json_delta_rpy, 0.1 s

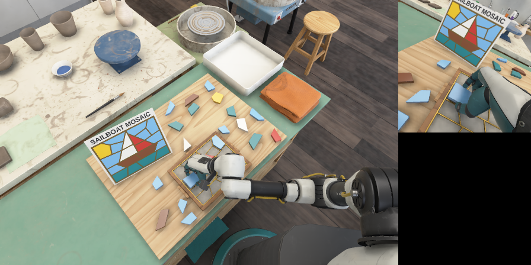R 405 -313 57, 19 23 -96, 81 -59 2, 24, tips 15 19 124, 15 71 126, 6 45 63, -10 42 56, -22 42 51. Base. Camera 330 -31 924, 8 -48 -87, -99 -13 -1

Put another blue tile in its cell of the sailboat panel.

{"arm": {"grip": 0.10}}
